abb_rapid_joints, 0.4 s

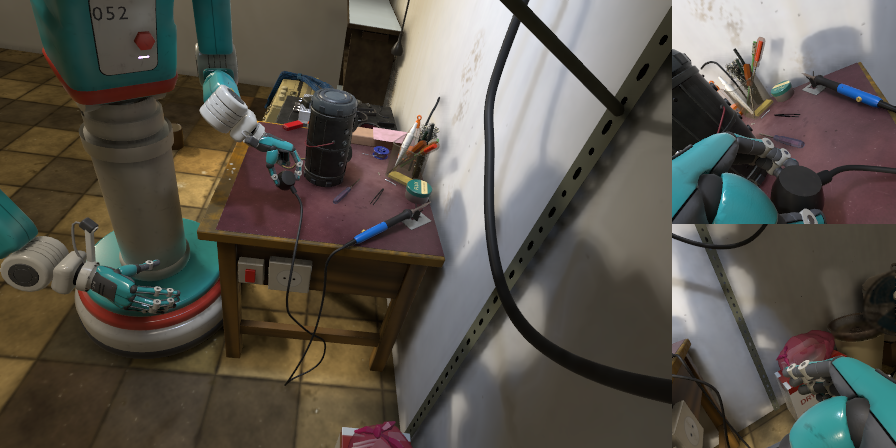R joints 30 35 -70 54 23 41 93, 329 -94 454, 8 94 -34, 100 -8 0, 63, tips 10 -8 81, 14 69 82, 3 70 83, -8 70 80, -19 69 68. L joints -6 13 -25 121 -46 -87 111, 289 172 521, 42 2 -91, -21 -97 -12, 28, tips 11 -9 82, 15 -47 83, 3 -47 83, -6 -29 37, -14 -27 34. Torso joints 97. Camera 749 -223 928, -49 59 -64, 69 71 14
T_ROB_R: MoveAbsJ [30.3,35.4,-70.3,54.3,23.0,41.0,93.2], vmax, fine, tool0;
T_ROB_R: g_MoveTo 63.4;
T_ROB_R: Set_thumb [9.8,-7.6,81.3];
T_ROB_R: Set_index [13.9,69.4,82.1];
T_ROB_R: Set_middle [2.6,69.9,82.7];
T_ROB_R: Set_ring [-8.3,70.1,80.3];
T_ROB_R: Set_little [-18.6,68.6,67.6];
T_ROB_L: MoveAbsJ [-6.1,13.0,-24.7,120.8,-45.7,-86.8,110.8], vmax, fine, tool0;
T_ROB_L: g_MoveTo 27.6;
T_ROB_L: Set_thumb [10.7,-9.4,82.2];
T_ROB_L: Set_index [15.5,-46.9,82.9];
T_ROB_L: Set_middle [3.5,-46.9,82.8];
T_ROB_L: Set_ring [-6.4,-28.5,37.2];
T_ROB_L: Set_little [-14.5,-27.5,33.6];
Set_torso [97.2];

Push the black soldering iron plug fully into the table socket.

T_ROB_R: MoveAbsJ [30.2,35.7,-70.1,54.9,23.1,40.7,93.0], vmax, fine, tool0;
T_ROB_L: MoveAbsJ [14.3,10.5,-31.4,110.6,-35.3,-99.2,93.4], vmax, fine, tool0;
T_ROB_L: g_MoveTo 12.9;
T_ROB_L: Set_thumb [12.0,-32.5,75.8];
T_ROB_L: Set_index [14.3,-37.1,79.9];
T_ROB_L: Set_middle [3.8,-35.9,78.9];
T_ROB_L: Set_ring [-6.5,-28.3,37.1];
T_ROB_L: Set_little [-14.1,-27.1,34.0];
Set_torso [96.4];
